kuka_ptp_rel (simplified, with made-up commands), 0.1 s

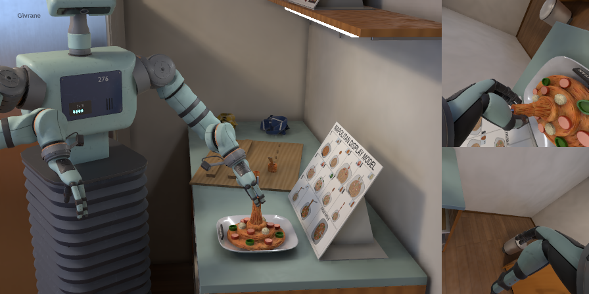R joints 49 67 -47 135 76 -103 105, 420 -204 216, 0 0 -100, 100 0 0, 81, tips 13 -10 103, 18 89 104, 3 90 105. L joints 22 37 -20 115 41 -104 44, 489 287 129, 11 43 -90, -97 23 0, 22, tips 12 -20 105, 18 -55 106, 4 -55 106. Torso joints 306. Base. Camera 1555 -619 752, -76 56 -32, 59 81 0

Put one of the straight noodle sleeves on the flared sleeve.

R: PTP_REL {A1 0.00, A2 -0.02, A3 0.00, A4 -0.05, A5 -0.01, A6 0.02, A7 -0.04}
L: PTP_REL {A1 0.03, A2 -0.01, A3 -0.01, A4 -0.05, A5 0.00, A6 0.02, A7 -0.01}
L: GRIP(32.9)
L: SET_thumb({thumb_x 0.0, thumb_y 4.6, thumb_z 0.0})
L: SET_index({index_x 0.0, index_y -6.6, index_z -0.1})
L: SET_middle({middle_x 0.0, middle_y -6.6, middle_z -0.1})
